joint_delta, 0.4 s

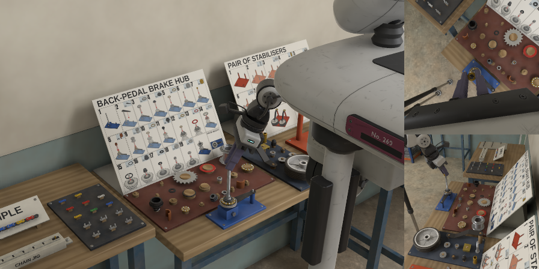R joints 83 108 -89 137 -73 53 -9, 605 9 170, 21 37 -90, 87 -50 0, 17. Torso joints 658. Camera -443 791 948, 74 -49 -47, -55 -84 1

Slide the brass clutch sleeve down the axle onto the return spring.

R475473398504396449526496
